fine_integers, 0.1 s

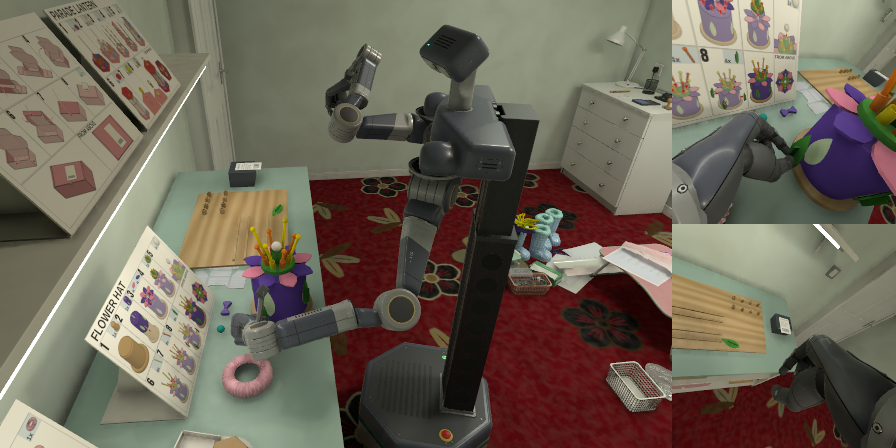R 431 -362 1219, 0 0 -100, 97 -26 0, 8, tips 15 30 125, 16 63 126, 6 44 74, -10 41 66, -22 39 60. L 494 377 895, -15 -80 -58, -99 8 14, 0, tips 15 -39 124, 16 -55 125, 6 -44 71, -10 -40 62, -22 -40 56. Base. Camera 131 1192 1730, 16 -84 -53, -98 -19 0
43084,-36235,121851,-24928,-19087,18,805,1533,3022,12452,1558,6298,12578,649,4357,7406,-963,4075,6557,-2176,3949,5966,49431,37690,89545,16072,-16119,6669,0,1527,-3878,12386,1614,-5535,12522,589,-4411,7083,-1018,-4040,6230,-2180,-4006,5615,0,0,0

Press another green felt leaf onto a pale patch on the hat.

43137,-36239,121828,-24922,-19086,9,824,1524,3039,12450,1553,6286,12577,645,4352,7409,-963,4075,6513,-2145,3951,5887,49390,37731,89504,16092,-16092,6570,46,1527,-4046,12343,1602,-5386,12431,586,-4401,7059,-1024,-4043,6225,-2144,-4012,5601,13,-18,-1
